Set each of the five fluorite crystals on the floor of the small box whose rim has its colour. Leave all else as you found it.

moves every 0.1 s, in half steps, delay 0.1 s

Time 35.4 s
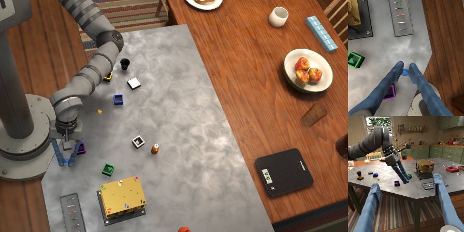C560 R415789362599507514514489402124e304821412 L470818372500591459400500500012e495780473

L562482616504488501500
L562490618504488501500
L562496618504488501500e548494608
L562498618504490501500e541494611
L562500618504490501500e535492616
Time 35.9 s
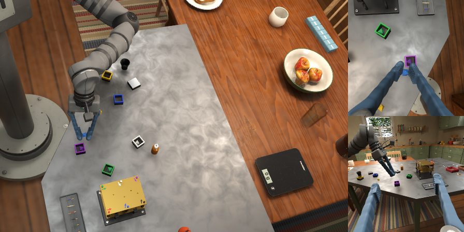C560 R415789362599507514514489402124e304821412 L482815396503592460400500491012e508777494

L562500619504490501500e530488619
L562504619504488501500
L560506620504488501500
L562506618504488501500
L560508616504490501500
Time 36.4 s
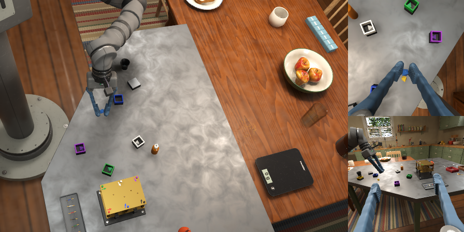C560 R415789362599507514514489402124e304821412 L495815421506592462401500483012e514776520

L559512614504490501500
L554516605504490499500
L546516586504492499500
L532512560502494500500
L517506532
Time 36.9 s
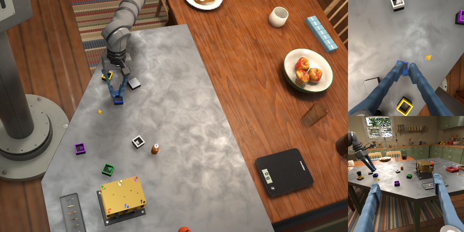C560 R415789362599507514514489402124e304821412 L507818443509593465403500476012e514770546

L506504513
hold
hold
hold
L505514483
L509528468
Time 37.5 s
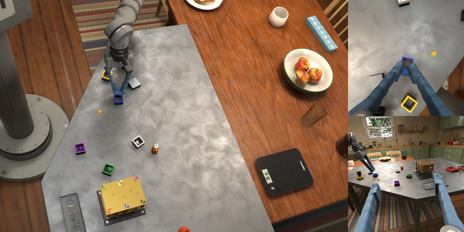C560 R415789362599507514514489402124e304821412 L508818445509593465403500475012e513769550

L509536466
L505532479
hold
hold
L500502500
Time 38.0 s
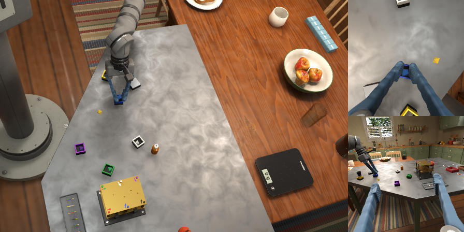C560 R415789362599507514514489402124e304821412 L510824441509593465403500475012e513773546

hold
hold
L500500500500500500517
hold
hold
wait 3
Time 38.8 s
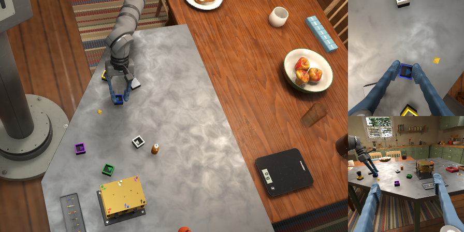C560 R415789362599507514514489402124e304821412 L510824441509593465403500475029e513773546

L498492498
L493476495500502500500
L479466481500508500500
L455466461500516500500
L434478444500522500500
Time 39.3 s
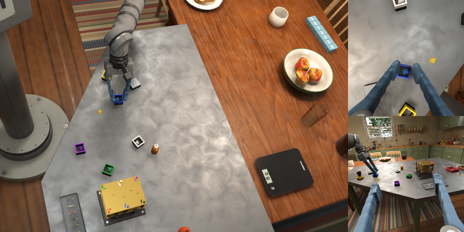C560 R415789362599507514514489402124e304821412 L508820439508593465403500478029e513772545

L420494434500526500500
L425510437500524500500
L441524449500520500500
L462526468500514500500
L481518485
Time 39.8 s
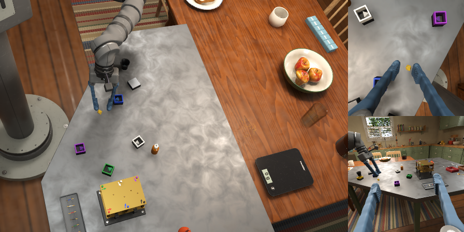C560 R415789362599507513514489402124e304821412 L493821427502593464400500494029e514776530

hold
hold
hold
L498518498e492518501
L498534498
L498542498
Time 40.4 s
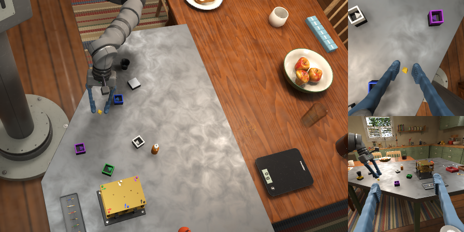C560 R415789362599507514514489402124e304821412 L492823425502593464400500496029e513778528

L500534500
L500522500
hold
hold
hold
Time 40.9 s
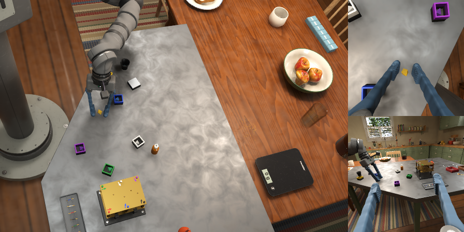C560 R415789362599507514514489402124e304821412 L491829425501593464400500496029e511783528

L502500502500500500479
hold
hold
L500500500
hold
hold
